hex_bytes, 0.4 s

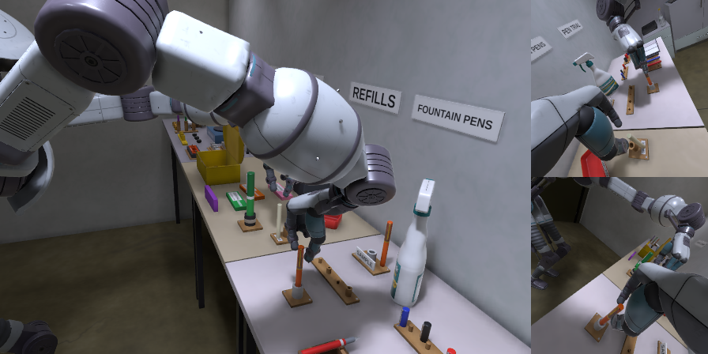R 95 421 660, -4 100 6, -55 -7 83, 11, tips 21 36 153, 23 82 155, 9 53 89. L 55 389 919, 1 100 0, -74 0 68, 14, tips 21 -34 153, 23 -82 155, 9 -54 93. Camera 559, 1 36 93, 100 -3 0

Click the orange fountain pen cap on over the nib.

80180779A800800800E6B8008008008008008007F4805813800800800800800800E1C800800800800800800800800800
